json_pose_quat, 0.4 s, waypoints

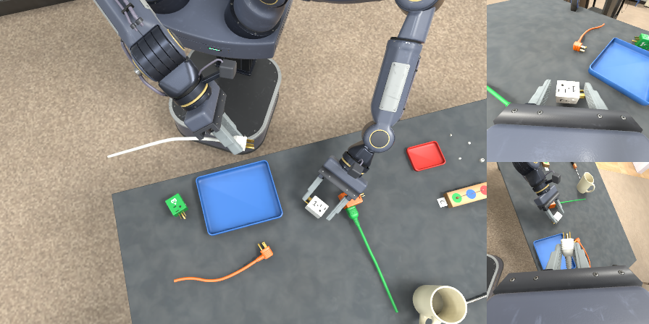R 526 253 272, 24 66 -71, 85 20 48, 23. L 545 475 42, 77 -32 -55, -38 -93 0, 65. Camera 750 348 936, -27 -10 -96, -31 95 -1
{"right": {"position": [0.526, 0.253, 0.272], "rotation": [0.089, -0.510, -0.771, -0.371], "gripper": 0.023}, "left": {"position": [0.545, 0.475, 0.042], "rotation": [0.093, 0.863, -0.170, 0.466], "gripper": 0.065}}

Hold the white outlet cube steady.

{"right": {"rotation": [0.089, -0.509, -0.771, -0.371], "gripper": 0.000}, "left": {"rotation": [0.091, 0.863, -0.168, 0.467], "gripper": 0.005}}
